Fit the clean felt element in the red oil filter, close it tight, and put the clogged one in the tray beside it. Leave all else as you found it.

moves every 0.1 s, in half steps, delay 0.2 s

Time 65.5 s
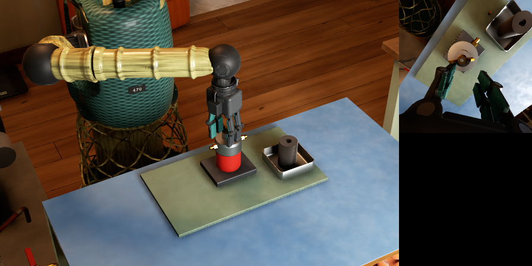C539 R511786600501600500577500436050e393739621

R516498519
hold
hold
R497502503500486500492
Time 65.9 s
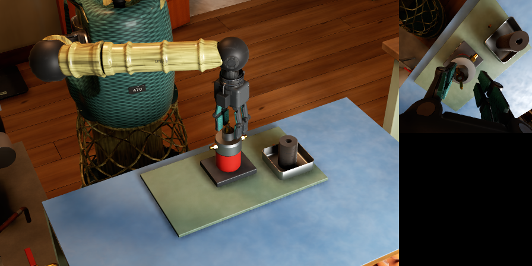C539 R515786607500600500579500439050e397738622

R492502507500472500484
R488504507500466500500
R490504506500468500500e487514490
R496502506500480500500
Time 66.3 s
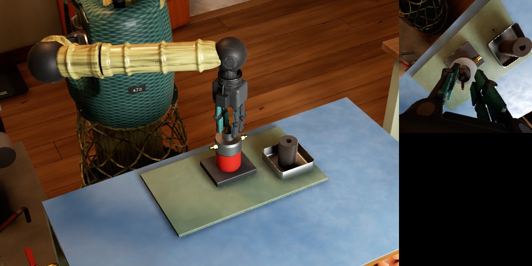C539 R514786607500600500587500450034e396739622

R499500503
hold
R500500500502502499466
hold
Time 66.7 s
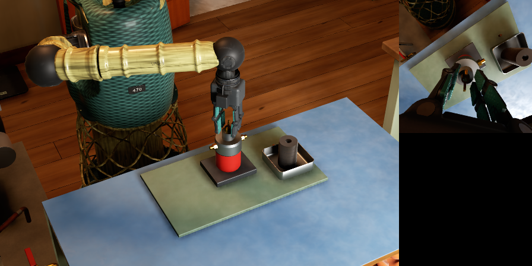C539 R513786608500600500592500461034e394740621

R500500500500500500500
hold
R500500500500506500500
R500500500500534500500
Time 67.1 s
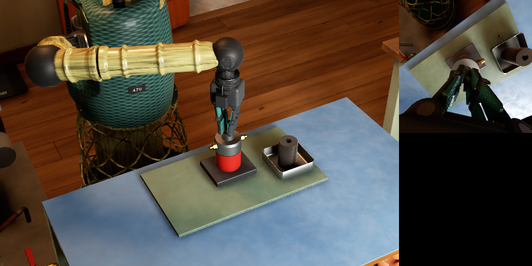C539 R513786608500600501592500461014e394741620

R500500500500564500500e500478511
R502500499498578501500
R502500499501582502500e502474516
R502500499501582502500
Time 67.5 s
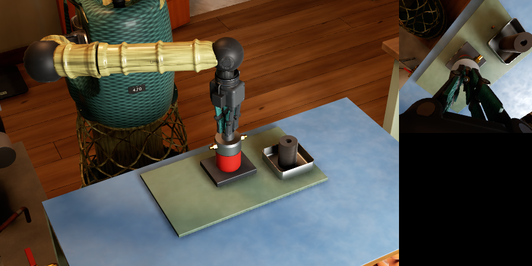C539 R513786608501600501575500434013e394738622

R502500499498582501500e501470519
R502500499498578501500
R502500499500566500500
R502500499498542501500
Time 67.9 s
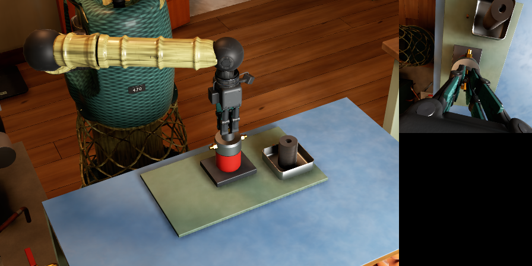C539 R513786608501600500524500403013e394732625

hold
hold
hold
R502500499500504500536
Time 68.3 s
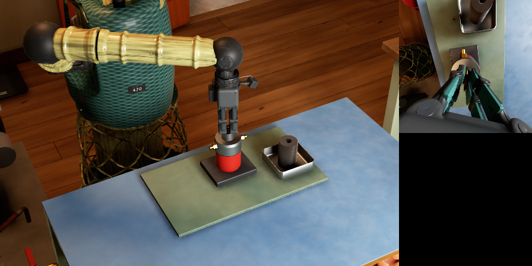C539 R513786608501600500502500400013e394728628

Re501506497
hold
hold
hold
hold
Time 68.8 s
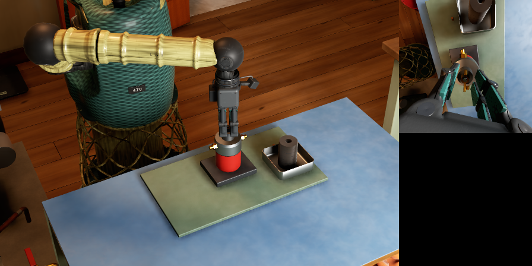C539 R513787608501600500500500400048e394729628

R500488500
R498468501
R499446503500500500521
R501430502e508480516
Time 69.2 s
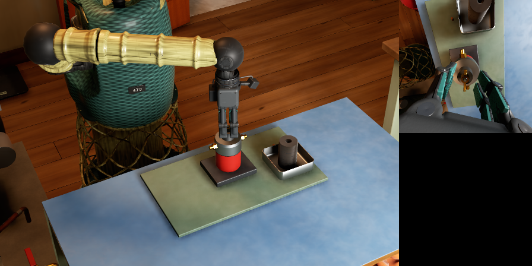C539 R513786608501600500500500400049e394728628

R503422501500500500540e509478518
R500418500500500500536e512476519
R498424501498500501525e513476521
R501442502e511482517
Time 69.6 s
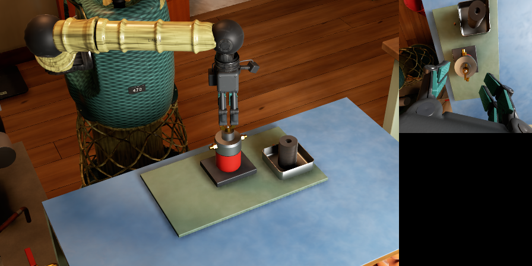C539 R513772608501600500500500400087e395724632

R501468502
R500490500
hold
hold
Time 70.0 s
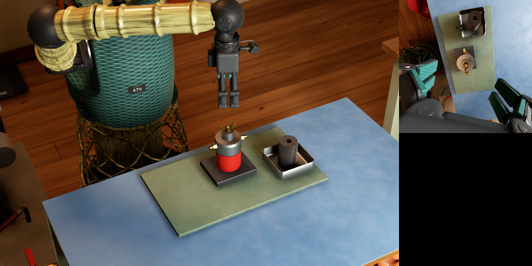C539 R513759608501600500500500400112e397720635

hold
hold
hold
hold
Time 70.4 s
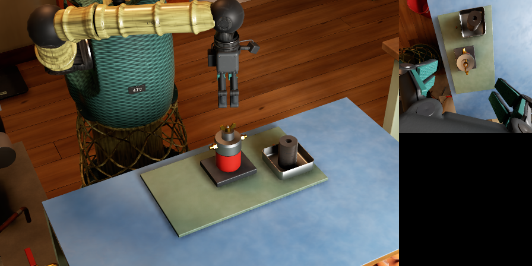C539 R513759608501600500500500400112e397720635

hold
hold
hold
hold
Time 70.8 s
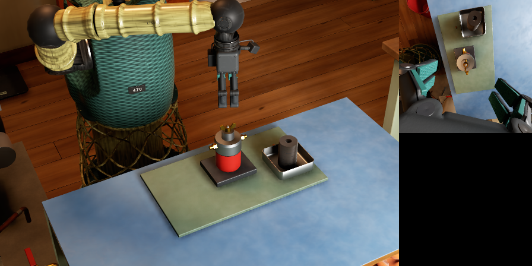C539 R513759608501600500500500400112e397720635

done
